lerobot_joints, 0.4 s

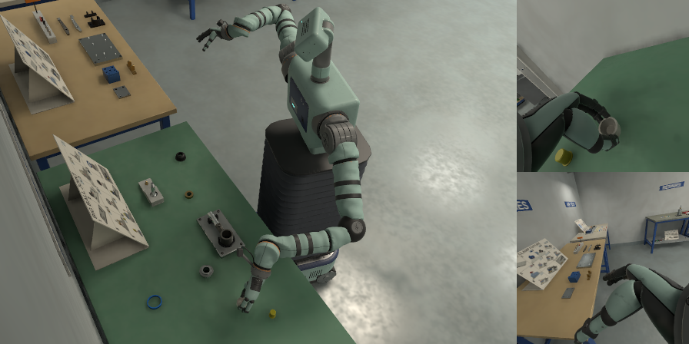R joints -40 84 61 143 -163 106 -67, 358 -458 1148, 78 9 -62, 1 -99 -13, 81, tips 13 -10 103, 18 89 104, 3 90 105. L joints 6 59 0 93 45 -80 110, 463 574 859, 30 -7 -95, -34 -94 -4, 26, tips 13 -19 104, 20 -58 105, 5 -58 105. Torso joints 268. Base. Camera 717 1206 2235, -25 -62 -74, -95 30 8
{"right_j1.pos": -40.0, "right_j2.pos": 84.4, "right_j3.pos": 61.4, "right_j4.pos": 143.3, "right_j5.pos": -162.9, "right_j6.pos": 106.4, "right_j7.pos": -66.8, "right_grip.pos": 100, "right_thumb_x.pos": 12.6, "right_thumb_y.pos": -10.3, "right_thumb_z.pos": 103.3, "right_index_x.pos": 17.8, "right_index_y.pos": 89.0, "right_index_z.pos": 104.3, "right_middle_x.pos": 3.4, "right_middle_y.pos": 89.6, "right_middle_z.pos": 105.3, "left_j1.pos": 5.7, "left_j2.pos": 58.7, "left_j3.pos": 0.2, "left_j4.pos": 93.2, "left_j5.pos": 45.3, "left_j6.pos": -79.6, "left_j7.pos": 109.8, "left_grip.pos": 33, "left_thumb_x.pos": 13.0, "left_thumb_y.pos": -18.9, "left_thumb_z.pos": 104.3, "left_index_x.pos": 20.1, "left_index_y.pos": -57.8, "left_index_z.pos": 105.2, "left_middle_x.pos": 5.4, "left_middle_y.pos": -58.1, "left_middle_z.pos": 104.9, "t1.pos": 268.2, "forward.pos": 0.0, "left.pos": 0.0, "turn_left.pos": 0.0}

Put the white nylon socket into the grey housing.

{"right_j1.pos": -40.0, "right_j2.pos": 84.4, "right_j3.pos": 61.4, "right_j4.pos": 143.3, "right_j5.pos": -162.9, "right_j6.pos": 106.4, "right_j7.pos": -66.8, "right_grip.pos": 100, "right_thumb_x.pos": 12.6, "right_thumb_y.pos": -10.3, "right_thumb_z.pos": 103.3, "right_index_x.pos": 17.8, "right_index_y.pos": 89.0, "right_index_z.pos": 104.3, "right_middle_x.pos": 3.4, "right_middle_y.pos": 89.6, "right_middle_z.pos": 105.3, "left_j1.pos": 5.5, "left_j2.pos": 56.9, "left_j3.pos": -0.2, "left_j4.pos": 109.7, "left_j5.pos": 49.3, "left_j6.pos": -96.3, "left_j7.pos": 121.1, "left_grip.pos": 14, "left_thumb_x.pos": 14.0, "left_thumb_y.pos": -35.1, "left_thumb_z.pos": 100.2, "left_index_x.pos": 19.0, "left_index_y.pos": -49.7, "left_index_z.pos": 103.3, "left_middle_x.pos": 5.1, "left_middle_y.pos": -49.7, "left_middle_z.pos": 102.3, "t1.pos": 267.9, "forward.pos": 0.0, "left.pos": -0.1, "turn_left.pos": 0.0}
